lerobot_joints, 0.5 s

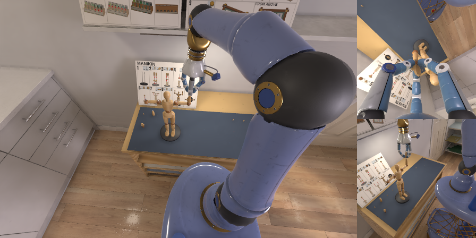R joints -5 11 16 92 1 79 -93, 446 144 376, -5 5 -100, -39 92 6, 9, tips 0 -12 146, 11 5 146, -12 7 146. Torso joints 576. Base. Camera 12 157 789, 57 5 -82, 9 -100 0
{"j1.pos": -4.8, "j2.pos": 10.6, "j3.pos": 15.8, "j4.pos": 92.2, "j5.pos": 0.8, "j6.pos": 79.2, "j7.pos": -93.2, "grip.pos": 7, "thumb_x.pos": 0.0, "thumb_y.pos": -12.2, "thumb_z.pos": 146.4, "index_x.pos": 11.1, "index_y.pos": 5.2, "index_z.pos": 146.4, "middle_x.pos": -11.7, "middle_y.pos": 6.6, "middle_z.pos": 146.5, "t1.pos": 576.0, "forward.pos": 0.0, "left.pos": 0.0, "turn_left.pos": 0.0}

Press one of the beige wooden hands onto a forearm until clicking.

{"j1.pos": -4.7, "j2.pos": 10.7, "j3.pos": 15.7, "j4.pos": 93.5, "j5.pos": 0.9, "j6.pos": 77.6, "j7.pos": -92.9, "grip.pos": 0, "thumb_x.pos": 0.0, "thumb_y.pos": -7.2, "thumb_z.pos": 144.2, "index_x.pos": 6.3, "index_y.pos": 1.8, "index_z.pos": 144.1, "middle_x.pos": -7.2, "middle_y.pos": 3.1, "middle_z.pos": 144.3, "t1.pos": 576.0, "forward.pos": 0.0, "left.pos": 0.0, "turn_left.pos": 0.0}
